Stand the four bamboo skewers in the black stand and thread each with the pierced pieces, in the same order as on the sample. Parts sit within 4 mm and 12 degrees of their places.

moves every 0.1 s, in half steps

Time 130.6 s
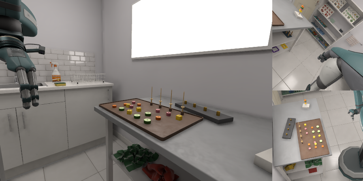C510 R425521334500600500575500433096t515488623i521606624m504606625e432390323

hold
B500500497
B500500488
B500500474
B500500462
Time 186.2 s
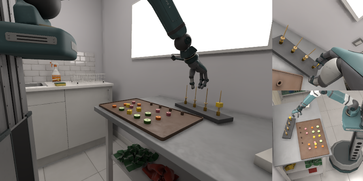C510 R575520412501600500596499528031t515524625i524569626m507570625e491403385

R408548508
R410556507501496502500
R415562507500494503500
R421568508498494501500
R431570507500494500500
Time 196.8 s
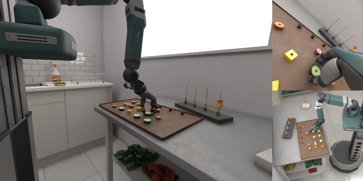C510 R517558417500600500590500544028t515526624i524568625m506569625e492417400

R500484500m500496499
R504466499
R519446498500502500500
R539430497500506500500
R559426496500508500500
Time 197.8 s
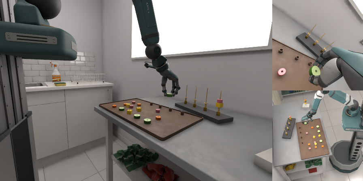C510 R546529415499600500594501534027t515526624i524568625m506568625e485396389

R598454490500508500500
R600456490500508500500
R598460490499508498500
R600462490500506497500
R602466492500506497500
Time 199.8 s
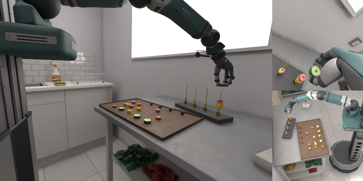C510 R608515410500600500598500521028t516526624i524568625m506568625e501428383

R500532503
R500526500
R500522500
R500532500
R500542500
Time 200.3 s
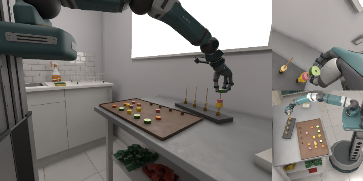C510 R608524410500600500598500521028t516525624i524568625m506568625e502434383

R499548498
R500540500t501505499i500498500m500497499
R500526500500500500500t500502500i500499500m500499500
Rt500499500i500501500m500501500
R500502500t500497500i500503500m500503500
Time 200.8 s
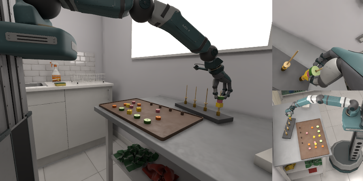C510 R608531410500600500598500521030t516524624i524568625m506569626e503441383

Rt500496500i500505500m500505500
Rt500496500
hold
R500498500
R500484500
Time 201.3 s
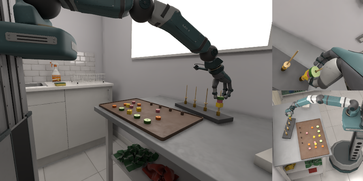C510 R608531410500600500598500521038t516520624i524573625m506574626e503441383

R500466500
R499448498i499501500
R494438499t500502500i499499500m500499500
R477444498t500506499i499497499m500497499
R455458496t500501500i500499500m500499500
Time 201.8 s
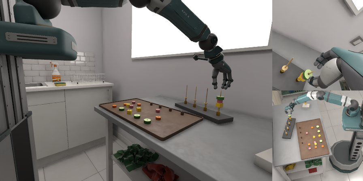C510 R605517410500600500598500521034t516523624i523571625m506572625e501427383

R427474490500498500500t500504500i500498500m500498500
R405488488t499498500i500501500m501500500
R393504487t500503500i500499500m500498500
R393516487500498503500t500499500m500499500
R393524487
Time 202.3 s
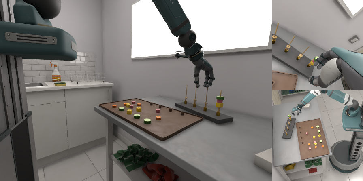C510 R579517406501600500597499523032t515524624i523571625m506571625e492403382

R396528487500498503500
R397536488498496501500
R400542489
R403546489500498503500
R403552489500498503500
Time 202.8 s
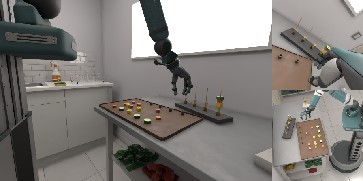C510 R552527403500600500597500525033t515523624i523571625m506571625e487396382

R409558490
R413564491500498500500
R423566491500496500500
R434564492
R452552495
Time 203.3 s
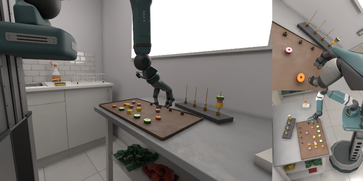C510 R531544401500600500596500528033t515523624i523571625m506571625e491403385

R469536497
R486518499
hold
hold
hold
R502510509498498501500
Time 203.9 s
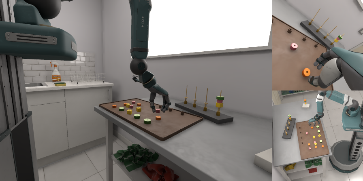C510 R528547400500600500596500528033t515523624i523571625m506571625e493407386

R503522513498496501500
R503532513
R502538509500498500500t500504500i500496500m500495500
R499536506
R498528501t500504500i500496500m500495500
